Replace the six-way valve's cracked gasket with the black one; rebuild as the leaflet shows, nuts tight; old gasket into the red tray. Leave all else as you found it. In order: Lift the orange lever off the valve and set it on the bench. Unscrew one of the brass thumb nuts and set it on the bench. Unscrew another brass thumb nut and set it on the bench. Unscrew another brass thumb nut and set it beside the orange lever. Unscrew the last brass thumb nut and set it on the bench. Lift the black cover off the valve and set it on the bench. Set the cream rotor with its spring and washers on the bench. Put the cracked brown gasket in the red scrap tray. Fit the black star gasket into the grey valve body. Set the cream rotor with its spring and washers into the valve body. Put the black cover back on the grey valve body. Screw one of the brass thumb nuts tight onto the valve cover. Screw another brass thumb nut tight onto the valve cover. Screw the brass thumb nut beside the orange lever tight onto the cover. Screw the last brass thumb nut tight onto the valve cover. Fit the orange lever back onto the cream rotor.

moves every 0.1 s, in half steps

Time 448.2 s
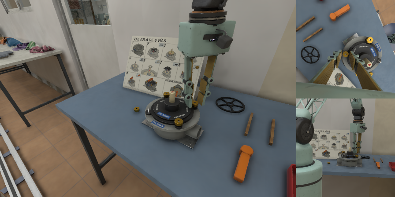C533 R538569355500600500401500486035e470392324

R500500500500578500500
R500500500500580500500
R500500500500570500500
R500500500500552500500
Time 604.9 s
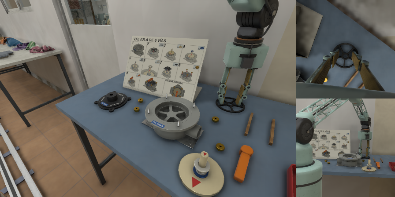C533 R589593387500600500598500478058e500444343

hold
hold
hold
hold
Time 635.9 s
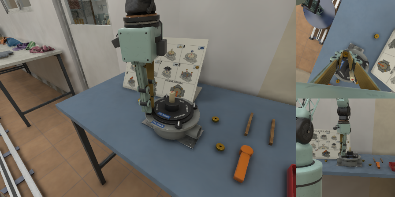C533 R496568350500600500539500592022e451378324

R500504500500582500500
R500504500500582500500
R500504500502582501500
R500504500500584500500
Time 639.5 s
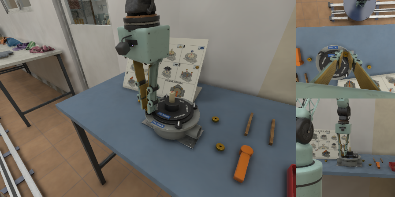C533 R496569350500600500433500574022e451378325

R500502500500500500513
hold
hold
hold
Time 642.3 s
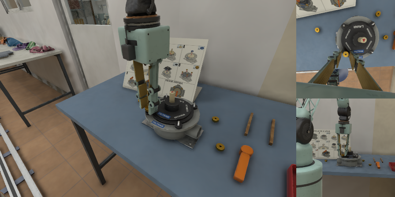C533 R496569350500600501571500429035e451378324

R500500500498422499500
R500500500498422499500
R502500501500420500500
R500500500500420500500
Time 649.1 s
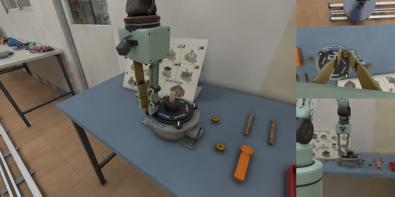C533 R496569350500600500433500574035e451378325

R500500500500478500500
R500500500500460500500
R500500500500438500500
R500500500500424500500
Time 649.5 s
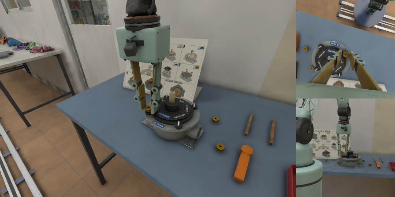C533 R496569350500600500410500544035e451378325

R500500500500420500500
R500500500500422500500
R500500500500422500500
R500500500500420500500
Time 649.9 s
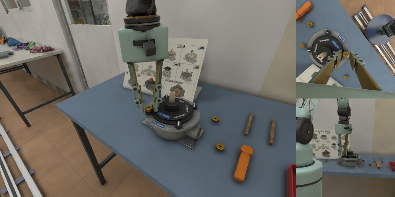C533 R496569350500600500401500485035e451378325

R500500500500420500500
R500500500500422500500
R500500500500422500500
R500500500500422500500
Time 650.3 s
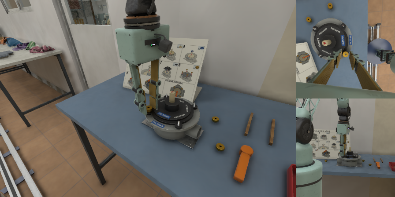C533 R496569350500600500427500431035e451378325

R500500500500420500500
R500500500500420500500
R500500500500422500500
R502500501500422500500
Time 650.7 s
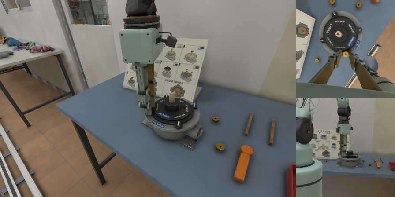C533 R496569350500600500479500402035e451378324

R502500501500422500500
R500500500500420500500
R498500499500420500500
R500500500500420500500
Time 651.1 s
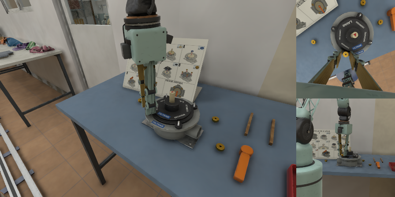C533 R496569350500600500539500408035e452378324

R500500500500422500500
R500500500500422500500
R500500500498422499500
R500500500498420499500
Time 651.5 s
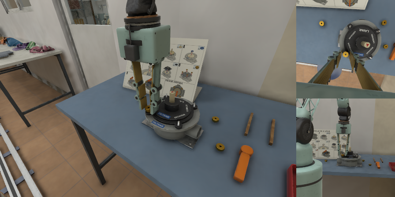C533 R496569350500600500585500447035e451378325

R500500500500420500500
R500500500500422500500
R500500500500422500500
R500500500500422500500
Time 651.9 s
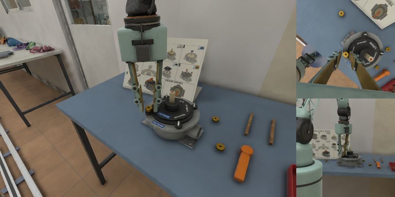C533 R496569350500600500600500505035e451378325

R500500500500422500500
R500500500500420500500
R500500500500420500500
R500500500500422500500
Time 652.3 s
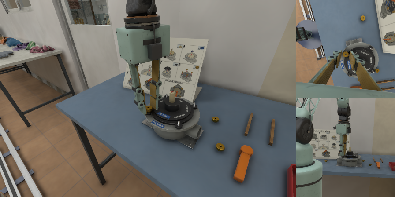C533 R496569350500600500579500561035e451378325

R500500500500422500500
R500500500500420500500
R500500500500420500500
R500500500500424500500
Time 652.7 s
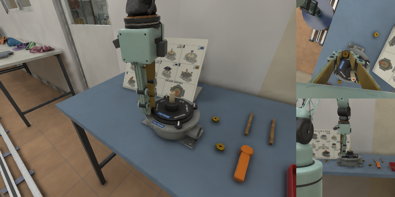C533 R496569350500600500530500595035e451378325

R500500500500442500500
R500500500500462500477
R500500500500480500500
hold
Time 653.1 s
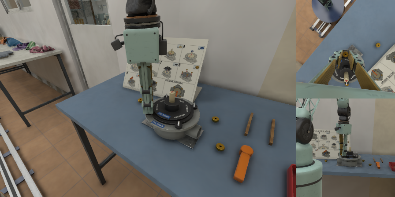C533 R496569350500600500505500600023e451378325

hold
hold
hold
R500500500500502500500
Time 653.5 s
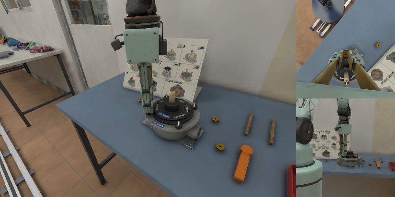C533 R496569350500600500505500600022e451378325

R500500500500514500500
R500500500500530500500
R500500500500552500500
R500500500500570500500
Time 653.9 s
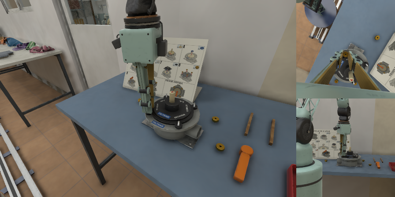C533 R496569350500600500535500594022e451378325

R500500500500578500500
R500500500500580500500
R500500500500580500500
R500500500500580500500
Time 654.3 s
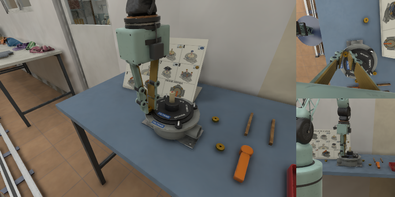C533 R496569350500600500582500557022e451378325

R500500500500580500500
R500500500500578500500
R500500500500578500500
R500500500500580500500
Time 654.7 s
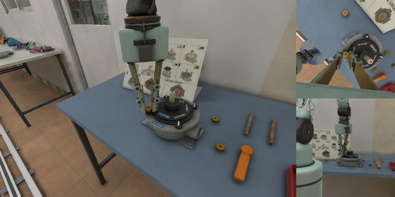C533 R496569350500600500600500500022e452378325

R500500500500580500500
R500500500500578500500
R500500500500578500500
R500500500500580500500
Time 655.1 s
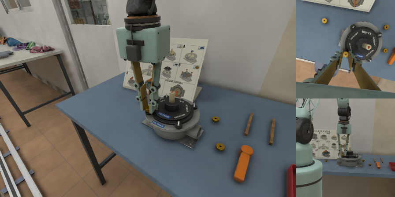C533 R496569350500600500582500443022e452378325

R500500500500580500500
R500500500500578500500
R500500500500578500500
R500500500500580500500
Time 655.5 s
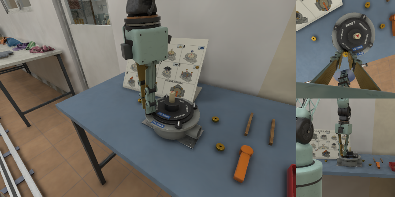C533 R496569350500600500535500406022e452378325

R500500500500580500500
R500500500500578500500
R500500500500578500500
R500500500500580500500
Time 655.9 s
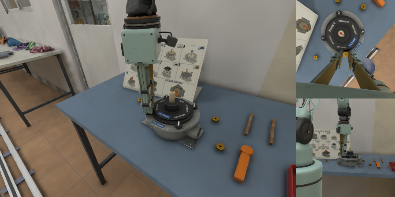C533 R496569350500600500475500403022e452378324

R500500500500580500500
R500500500500578500500
R500500500500578500500
R500500500500580500500
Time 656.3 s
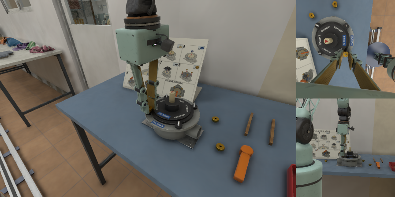C533 R496569350500600500424500435022e452378325

R500500500500580500500
R500500500500580500500
R500500500500578500500
R500500500500578500500
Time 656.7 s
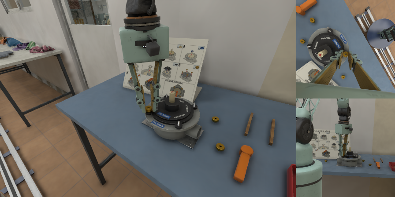C533 R496569350500600500401500490022e452378325

R500500500500580500500
R500500500500580500500
R500500500500578500500
R500500500500578500500
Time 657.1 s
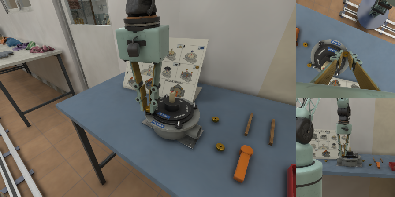C533 R496569350500600500412500548022e452378325

R500500500500568500500
R500500500500550500500
R500500500500530500500
hold
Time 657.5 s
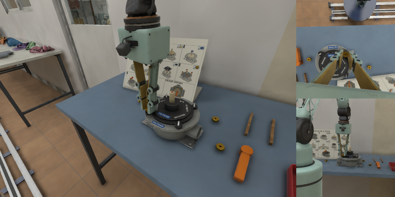C533 R496569350500600500433500574022e452378325

R500500500500502500500
hold
hold
R500500500500500500513
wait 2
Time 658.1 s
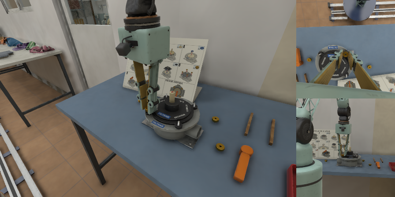C533 R496569350500600500433500574031e452378325

hold
hold
hold
R500500500500492500500
R500500500500478500500
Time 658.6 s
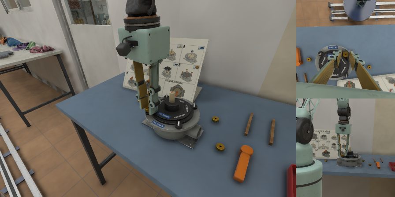C533 R496569350500600500431500573035e452378325

R500500500500458500500
R500500500500438500500
R500500500500426500500
R500500500500420500500
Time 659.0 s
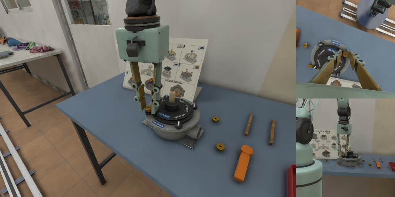C533 R496569350500600500407500537035e452378325

R500500500500420500500
R500500500500420500500
R500500500500420500500
R500500500500420500500
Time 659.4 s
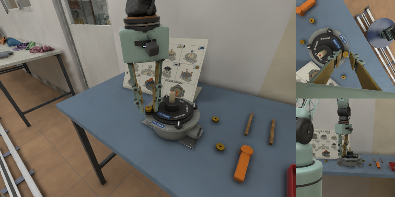C533 R496569350500600500403500477035e452378325

R500500500500422500500
R500500500500422500500
R500500500500420500500
R500500500500420500500
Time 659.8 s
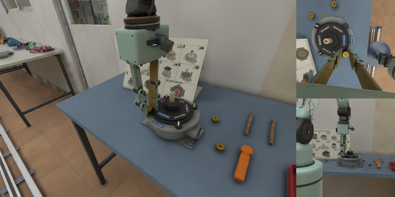C533 R496569350500600500434500425035e452378325

R500500500500420500500
R500500500500420500500
R500500500500420500500
R500500500500420500500
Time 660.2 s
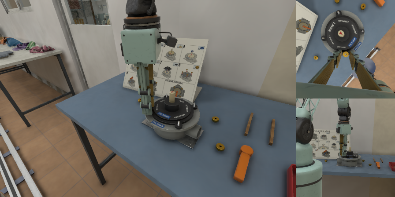C533 R496569350500600500489500401035e452378324

R500500500498422499500
R500500500498422499500
R500500500500420500500
R500500500500420500500
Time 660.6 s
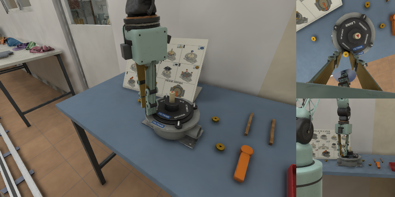C533 R496569350500600500548500412035e452378325

R500500500500420500500
R500500500500420500500
R500500500500422500500
R500500500500422500500
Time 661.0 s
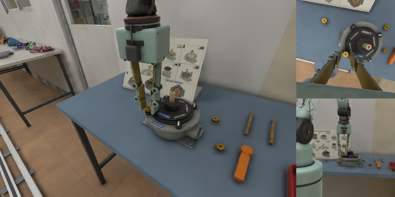C533 R496569350500600500590500456035e452378325

R500500500500420500500
R500500500500420500500
R500500500500420500500
R500500500500420500500
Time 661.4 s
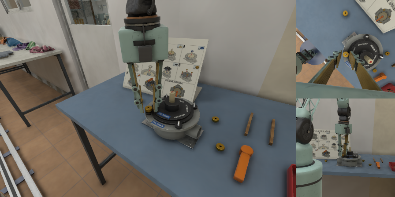C533 R496569350500600500599500516035e452378325

R500500500500422500500
R500500500500430500500
R500500500500448500500
R500500500500468500477
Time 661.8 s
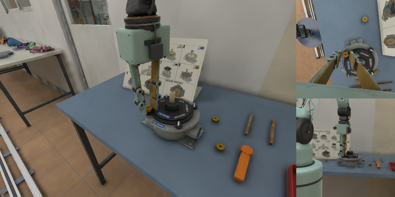C533 R496569350500600500578500562035e452378325

hold
R500500500500498500500
hold
hold
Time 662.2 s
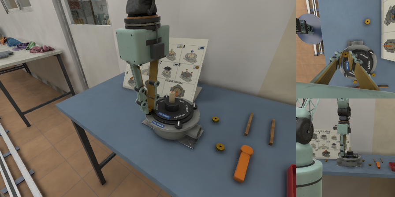C533 R496569350500600500574500567022e452378325

hold
R500500500500506500500
R500500500500520500500
R500500500500540500500
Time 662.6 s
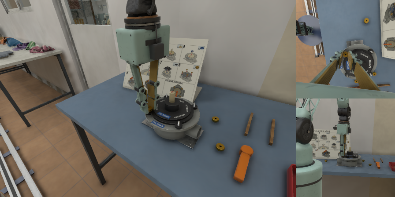C533 R496569350500600500579500562022e452378325

R500500500500562500500
R500500500500574500500
R500500500500578500500
R500500500500580500500
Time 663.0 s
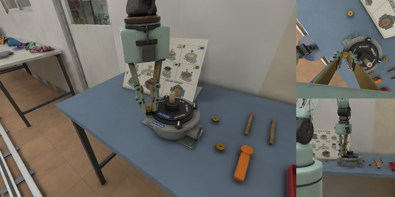C533 R496569350500600500599500513022e452378325

R500500500500580500500
R500500500500580500500
R500500500500580500500
R500500500500578500500
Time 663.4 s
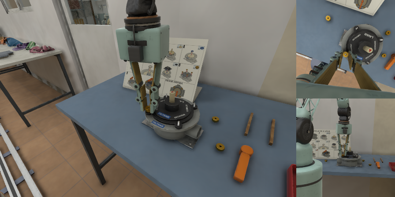C533 R496569350500600500589500454022e452378325

R500500500500578500500
R500500500500580500500
R500500500500580500500
R500500500500580500500
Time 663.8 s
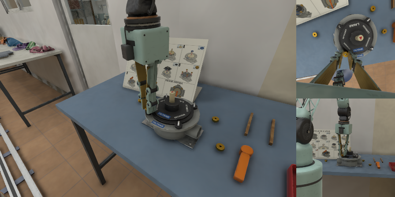C533 R497569350500600500546500411022e452378325

R500500500500580500500
R500500500500580500500
R500500500500580500500
R499500502500580500500
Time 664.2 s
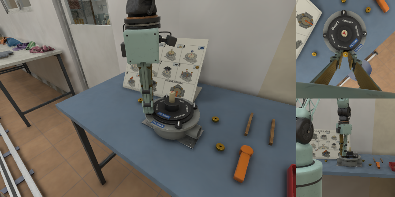C533 R497569350500600500486500401022e452378325

R499500502500578500500
R499500502500578500500
R500500500500580500500
R500500500500580500500
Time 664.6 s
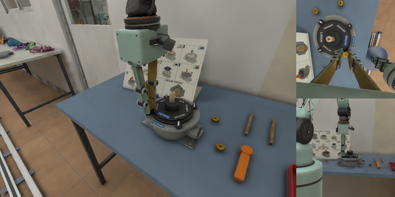C533 R496569350500600500432500426022e452378325

R499500502500580500500
R499500502500580500500
R499500502500580500500
R499500502502578501500
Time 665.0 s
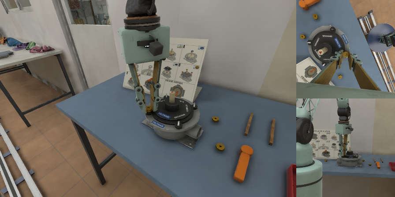C533 R496569350500600500402500479022e452378325

R499500502500578500500
R499500502500580500500
R499500502502580501500
R500500500503580499500
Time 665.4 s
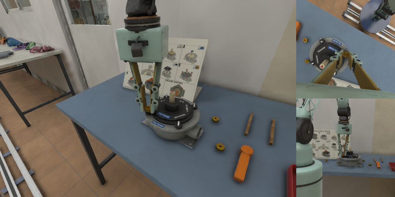C533 R496569350500600500408500539022e452378325

R502500501500572500500
R501500503500554500500
R501500503500534500500
R502500501501514498500
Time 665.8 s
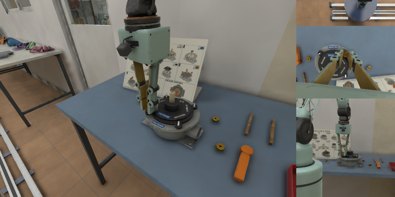C533 R496569350500600500432500573022e452378325

hold
R502500501500500500500
hold
hold
R502500501500498500513
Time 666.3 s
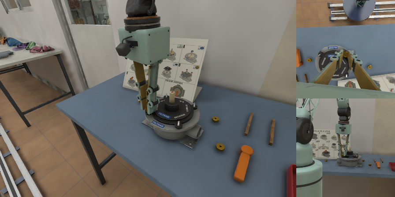C533 R496569350500600500434500575022e452378325

hold
hold
R500500500
hold
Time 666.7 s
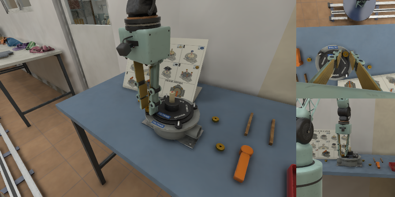C533 R497569350500600500433500574035e452378325

hold
R500500500500494500500
R500500500500482500500
R500500500500464500500
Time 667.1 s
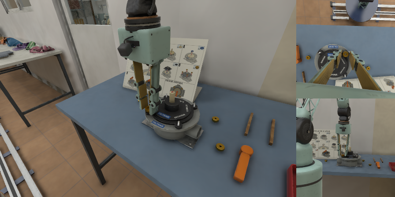C533 R496569350500600500426500567035e452378325

R500500500500442500500
R500500500500426500500
R500500500500420500500
R500500500500420500500
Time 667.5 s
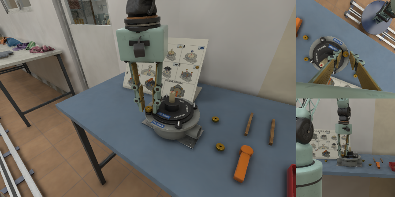C533 R496569350500600500402500518035e452378325

R500500500500420500500
R500500500500420500500
R500500500500420500500
R500500500500420500500
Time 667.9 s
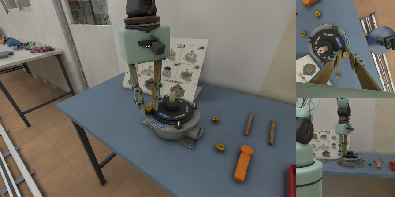C533 R496569350500600500409500458035e452378325

R500500500500420500500
R500500500500422500500
R500500500500422500500
R500500500500420500500
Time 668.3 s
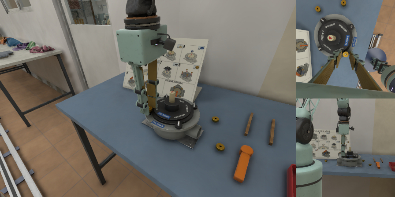C533 R496569350500600500450500414035e452378325

R500500500500420500500
R500500500500420500500
R500500500500420500500
R500500500500420500500
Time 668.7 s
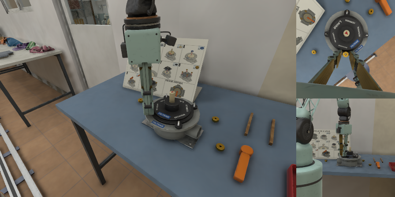C533 R496569350500600500509500400035e452378325

R500500500500420500500
R500500500500422500500
R500500500500422500500
R500500500498420499500
